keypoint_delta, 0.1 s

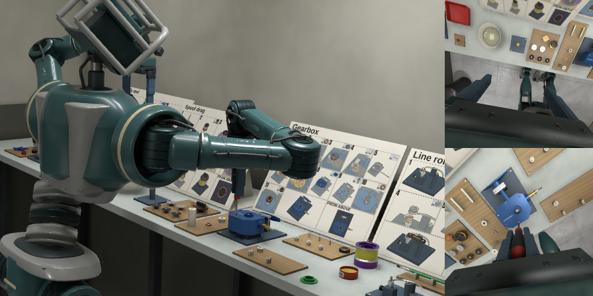R 65 482 1793, 1 100 1, 35 1 -94, 20. L -232 285 2043, 0 100 0, 64 0 -76, 110. Base. Camera 1416, 1 20 98, 100 -5 0

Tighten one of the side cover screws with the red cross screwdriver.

R499504500515500481482500516 L500500500
